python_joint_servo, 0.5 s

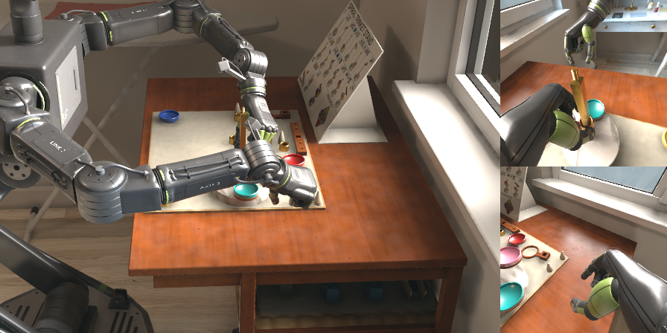R joints 81 44 -77 72 106 -54 7, 608 -177 106, -18 44 -88, 92 38 0, 23, tips 15 21 124, 15 73 126, 6 43 74, -10 40 66, -22 39 60. L joints 96 32 -102 88 119 -42 8, 499 -3 110, -35 -33 -88, -71 71 1, 11, tips 15 -28 124, 15 -64 125, 6 -45 63, -10 -43 56, -22 -41 51. Torso joints 294. Base. Camera 608 -1557 982, -5 86 -50, 100 7 2
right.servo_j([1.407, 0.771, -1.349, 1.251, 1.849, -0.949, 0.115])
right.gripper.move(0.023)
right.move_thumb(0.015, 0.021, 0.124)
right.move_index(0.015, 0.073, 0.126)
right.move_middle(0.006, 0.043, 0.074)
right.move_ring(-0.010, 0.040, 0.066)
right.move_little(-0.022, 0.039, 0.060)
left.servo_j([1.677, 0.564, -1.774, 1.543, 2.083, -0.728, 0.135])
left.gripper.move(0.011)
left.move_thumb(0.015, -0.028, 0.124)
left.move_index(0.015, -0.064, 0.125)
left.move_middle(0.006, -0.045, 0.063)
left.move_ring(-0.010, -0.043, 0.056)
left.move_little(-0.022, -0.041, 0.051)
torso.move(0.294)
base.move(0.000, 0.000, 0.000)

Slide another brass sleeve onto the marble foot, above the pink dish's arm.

right.servo_j([1.416, 0.485, -1.434, 1.107, 1.744, -0.830, 0.263])
right.gripper.move(0.022)
right.move_index(0.014, 0.074, 0.126)
right.move_middle(0.006, 0.043, 0.075)
right.move_ring(-0.010, 0.041, 0.066)
right.move_little(-0.021, 0.039, 0.060)
left.servo_j([1.685, 0.581, -1.764, 1.536, 2.093, -0.750, 0.126])
left.gripper.move(0.014)
left.move_thumb(0.015, -0.025, 0.124)
left.move_index(0.015, -0.068, 0.125)
left.move_ring(-0.011, -0.043, 0.055)
left.move_little(-0.021, -0.041, 0.051)
torso.move(0.293)
